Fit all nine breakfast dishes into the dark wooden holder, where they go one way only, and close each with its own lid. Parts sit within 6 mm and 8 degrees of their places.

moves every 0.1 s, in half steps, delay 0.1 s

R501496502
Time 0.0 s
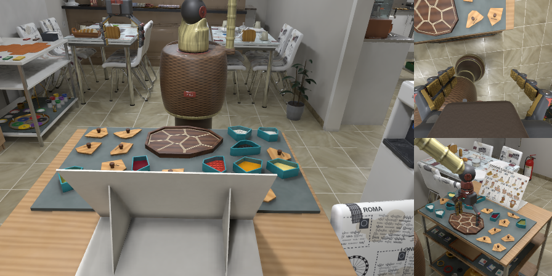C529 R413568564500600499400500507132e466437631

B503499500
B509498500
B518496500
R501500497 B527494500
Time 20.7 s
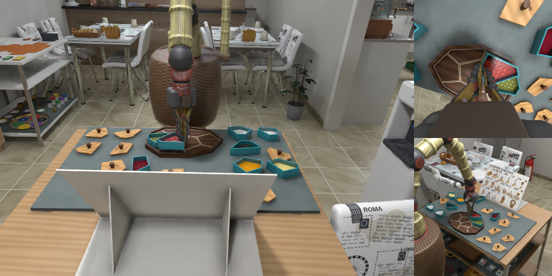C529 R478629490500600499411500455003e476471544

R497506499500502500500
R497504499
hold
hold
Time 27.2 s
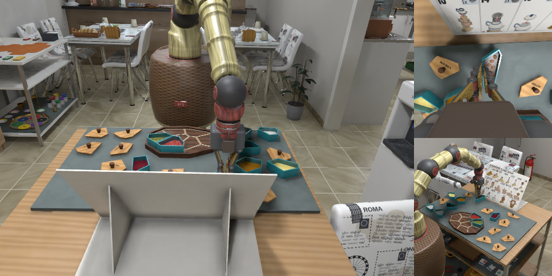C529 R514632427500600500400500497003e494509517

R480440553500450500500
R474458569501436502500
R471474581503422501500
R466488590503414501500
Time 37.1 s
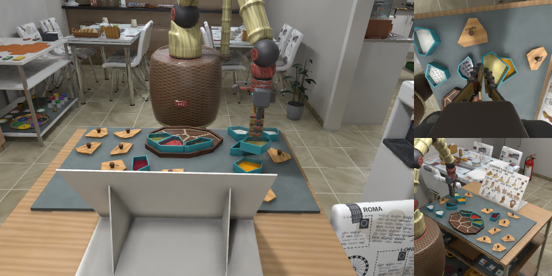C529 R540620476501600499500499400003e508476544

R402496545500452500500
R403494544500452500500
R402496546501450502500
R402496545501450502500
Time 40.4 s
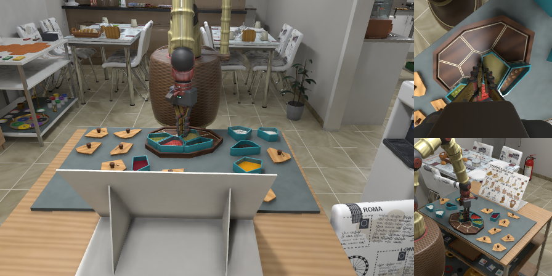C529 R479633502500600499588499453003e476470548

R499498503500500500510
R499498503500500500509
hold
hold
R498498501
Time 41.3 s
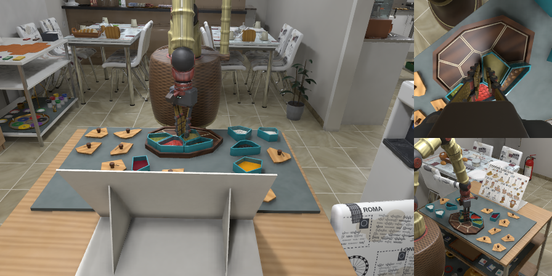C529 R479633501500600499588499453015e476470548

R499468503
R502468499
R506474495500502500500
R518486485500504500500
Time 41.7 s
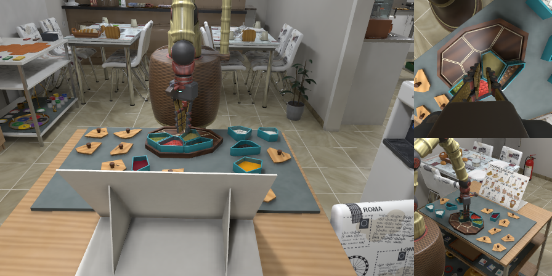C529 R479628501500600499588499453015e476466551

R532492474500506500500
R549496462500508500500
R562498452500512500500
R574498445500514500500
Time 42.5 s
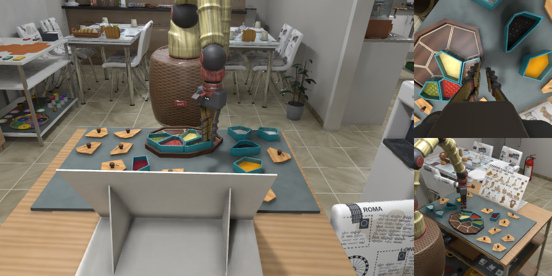C529 R506626481499600500580500439015e490472544

R583496436499514498500
R576500444497512499500
R562504452497512499500
R546508466499510498500
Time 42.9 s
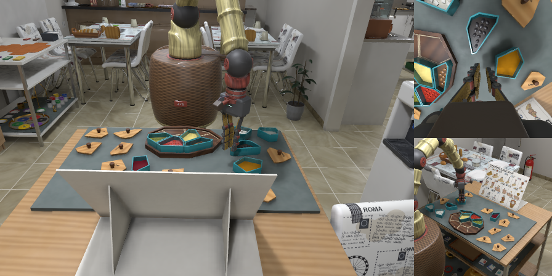C529 R523627468499600500573500432015e499480538

R530510475
R517512488499502498500
R507508497497502499500
R501502502
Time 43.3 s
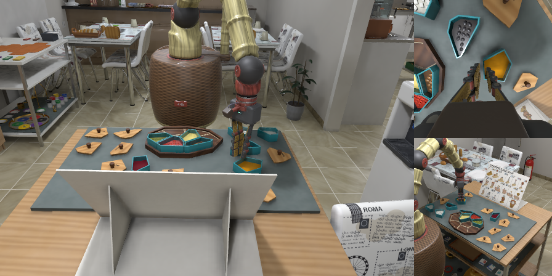C529 R529629464499600500570500429015e504486534

hold
hold
R498498501
hold
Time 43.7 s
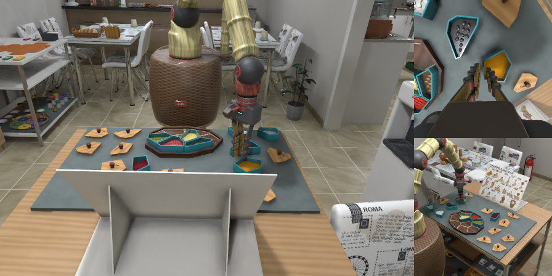C529 R530630464500600499570500428015e504486534

R498500501
R498502501
R496510502
R498518501
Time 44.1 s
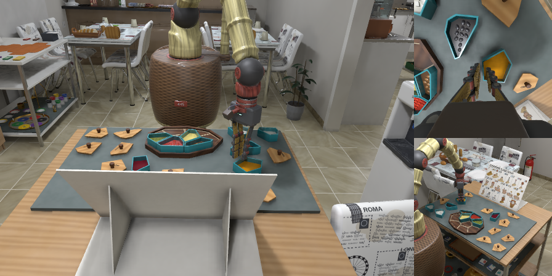C529 R530631463500600499570500428015e504487534

R499520503499500498485
R499516503
R497508503
R497500503500500500500
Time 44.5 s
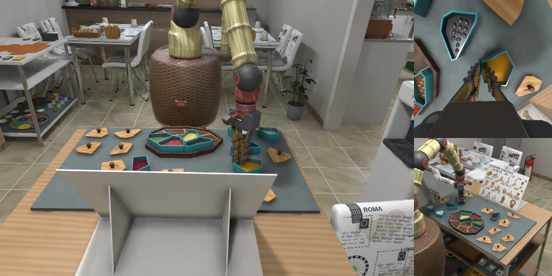C529 R530636463500600499570499428012e504490533

hold
hold
hold
R499488503
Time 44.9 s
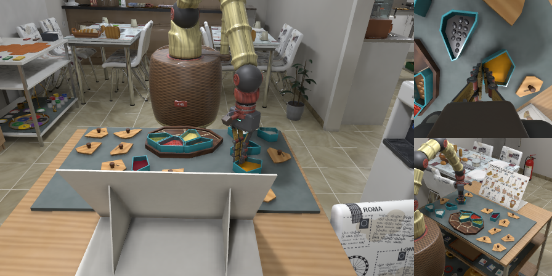C529 R530636463500600499570499428003e504490532

R497476503500502500500
R496458511500510500500
R491444519500518500500
R486436533500532500500
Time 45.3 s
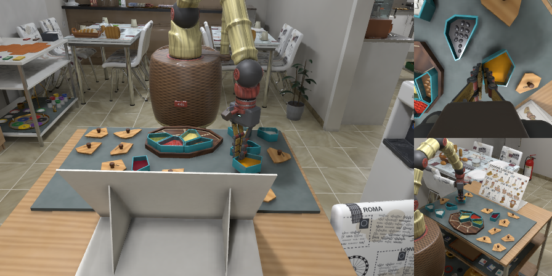C529 R529631464500600499566499425003e504487534

R479440547500544500500
R475456562500560500500
R471472572500572500500
R468488580502578499500
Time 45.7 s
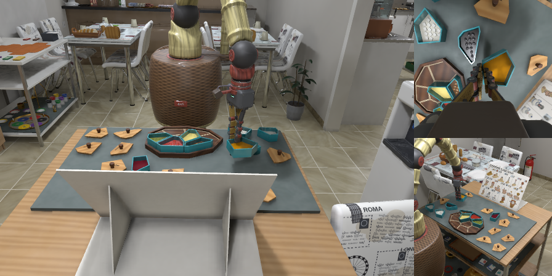C529 R526621473500600498542499409003e501475542

R467494583502582499500
R465496584503584501500
R467494583501584502500
R468496580500582500500
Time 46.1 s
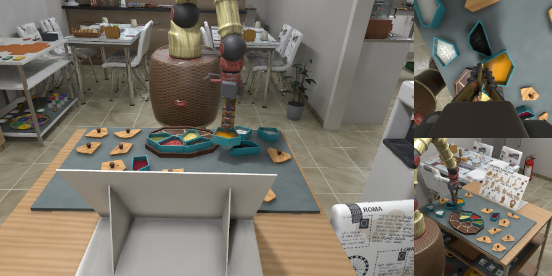C529 R518620492500600499476499403003e497467551

R469496578500578500500
R473496567502566499500
R478496554500552500500
R484498538501538502500
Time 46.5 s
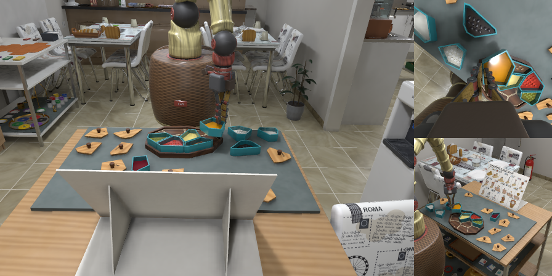C529 R512620507500600499431499428003e494462559

R490500526501526502500
R495504513500514500500
R496508506
R497508503
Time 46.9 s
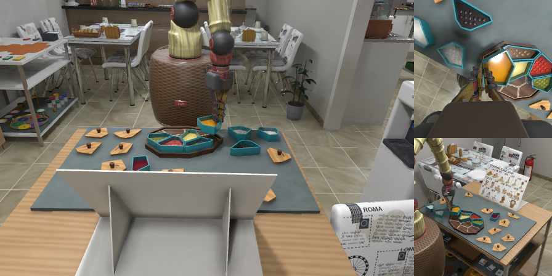C529 R511621511499600499419499441003e494461561

R497506503500500500500
hold
R498498501
hold
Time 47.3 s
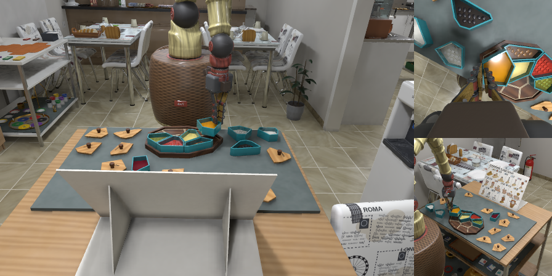C529 R511623511500600500419499441003e494462560

hold
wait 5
R498500501
R498506501
R499514503
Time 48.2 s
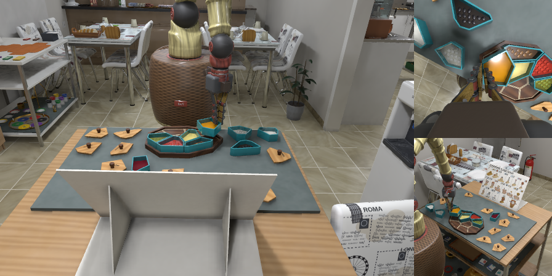C529 R511623511500600500419499441003e494462559

R496522502
R494528501
R494530501
R496526502
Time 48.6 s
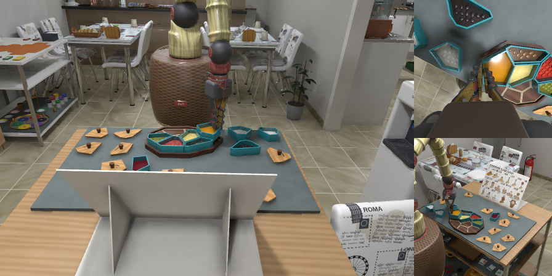C529 R510629511499600500420500441003e495466556

R501516502
R501506502
R499502503
R499500503
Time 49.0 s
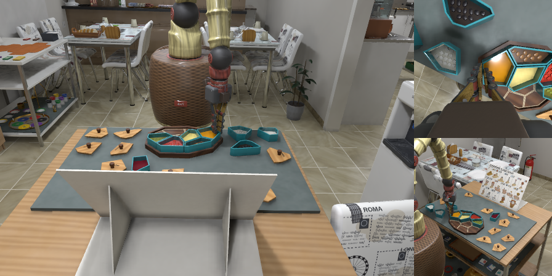C529 R510633511499600500419499441003e496469553

hold
hold
R498500501500500500510
R498500501500500500509
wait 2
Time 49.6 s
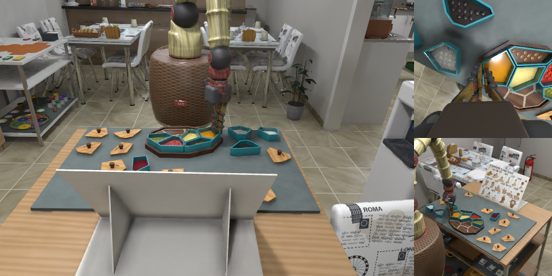C529 R510633511500600499419499441003e496469553

hold
hold
R497490503
R497484503
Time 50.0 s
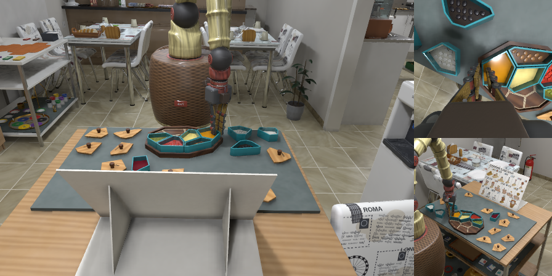C529 R510634510500600500419499441015e496470553

R499476503
R499470503
R503470501
R510476502
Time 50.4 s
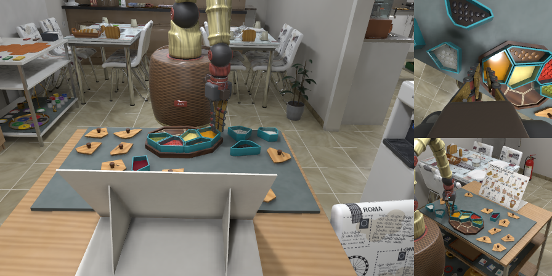C529 R510630511500600499419499441015e495467555

R526486504
R544492504500498500500
R562496505
R579496506500496500500
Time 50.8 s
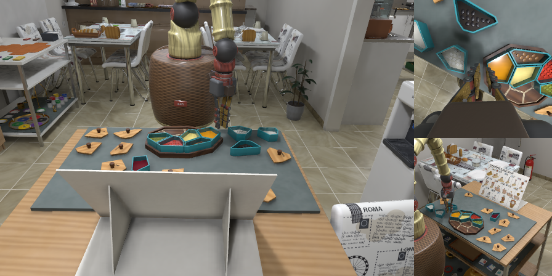C529 R514627511499600499419499441015e498465557

R595496505
R606496507501496497500
R607498509501494497500
R603498508
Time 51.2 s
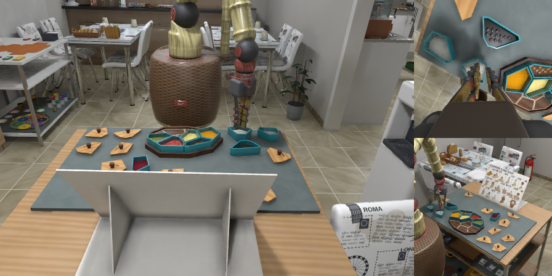C529 R536627512499600500421499438015e509468559

R588500506499496498500
R571502505
R548508505501498497500
R530512504
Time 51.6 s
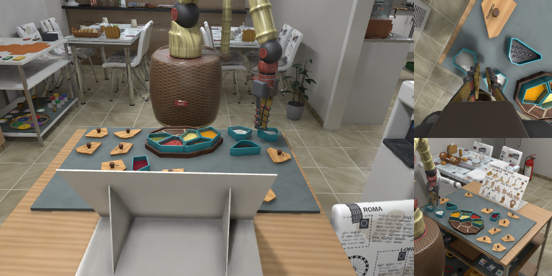C529 R555627513499600499423499436015e519471560

R516512502
R505508502
R499504503
hold
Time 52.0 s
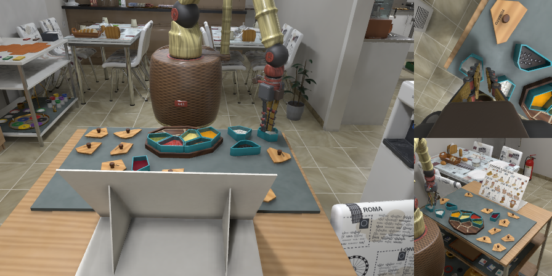C529 R560630514500600500424500436015e522474559

hold
hold
R498500501
R499506503499498498500
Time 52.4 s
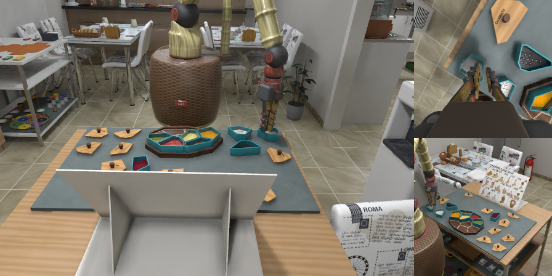C529 R560631514500600500423500436015e522474559

R499514503
R497520503500500500485
R497518503
R499512503
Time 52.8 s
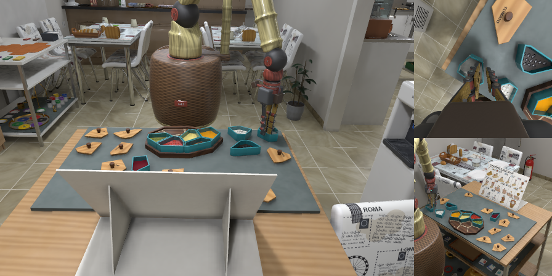C529 R560635514500600500424500435015e523477558

hold
hold
hold
hold
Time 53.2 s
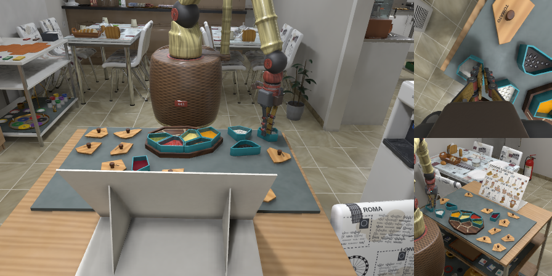C529 R560636514500600500424500435003e524478557

hold
hold
R496488502
R495478502497502499500
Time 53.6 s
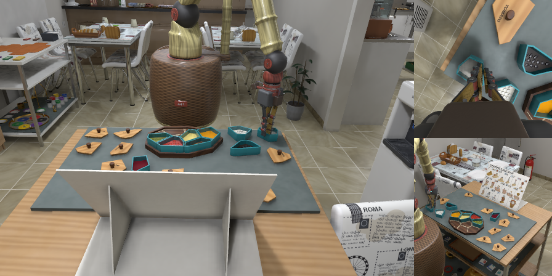C529 R560636514500600500424500435003e524478557

R487458501497508499500
R475444503500516500500
R454436501502528499500
R437442502502538499500
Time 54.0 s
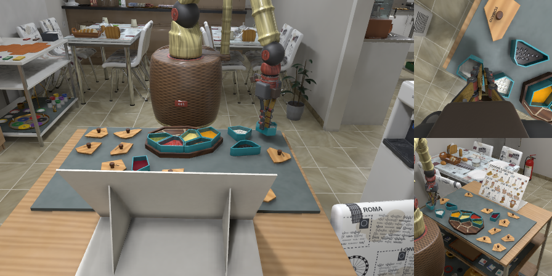C529 R556627514501600499419500442003e520472560

R418456502501552502500
R404474502501562502500
R393488502501568502500
R387494503501572502500
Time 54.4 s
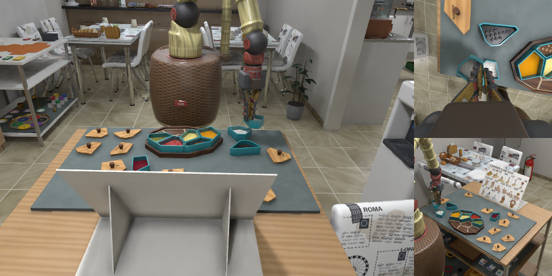C529 R541620514501600499404501472003e509464563

R384496502501574502500
R386496501501574502500
R387496503501574502500
R387496503499574503500
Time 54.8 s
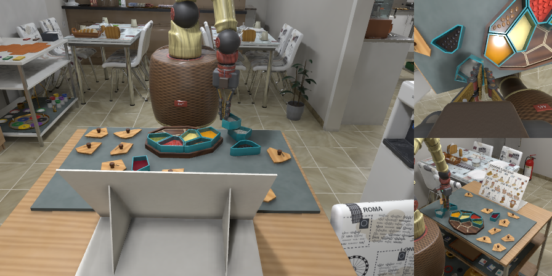C529 R517620513501600500403501524003e496460563

R386496501499574503500
R386496501501572502500
R389498502500570500500
R397498501498568501500
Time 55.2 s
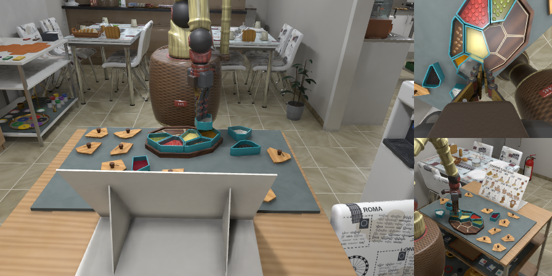C529 R494620513501600500429501571003e483459562

R411498503499558503500
R429498504501546502500
R448498502501532502500
R465502500501522502500
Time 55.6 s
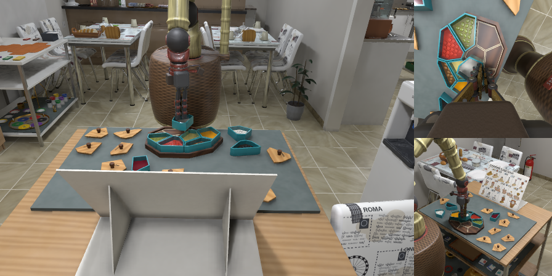C529 R473620513502600500468501595003e473458562

R481506502499512503500
R493510503
R499508503
R498506501
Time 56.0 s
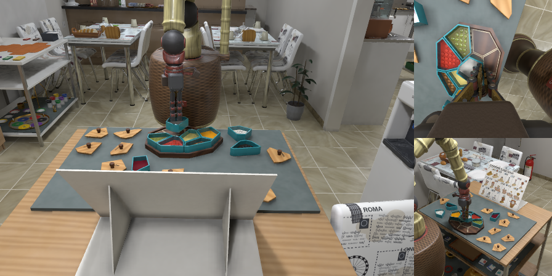C529 R470622513500600500475501597003e471459561

hold
hold
hold
hold
R499500503
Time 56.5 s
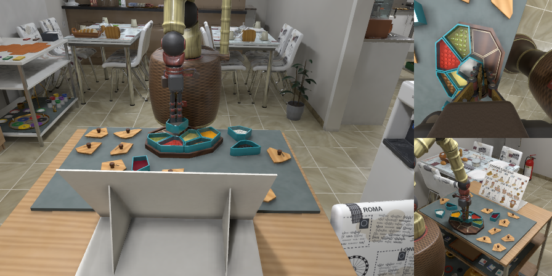C529 R470623513500600499475501597003e471460560

R499506503
R499514503499498498500
R499520503
R498528501
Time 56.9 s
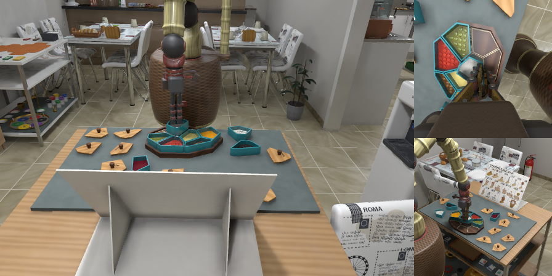C529 R470625513501600499474501597003e471461559

R498532501
R498526501
R500516500
R500506500
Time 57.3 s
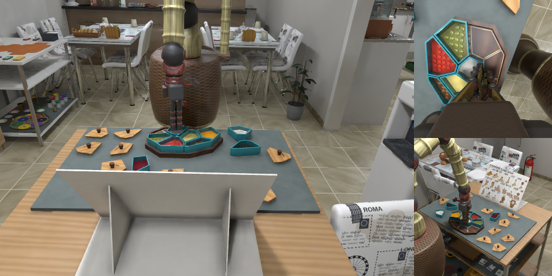C529 R470632513501600499474501597003e471466554

R499502503
R499500503
hold
hold
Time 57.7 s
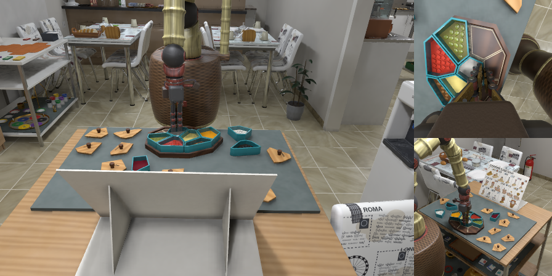C529 R470633513501600499474501597003e471467553

R498498501502500499510
R498498501502502499509
hold
R498498501500500500500
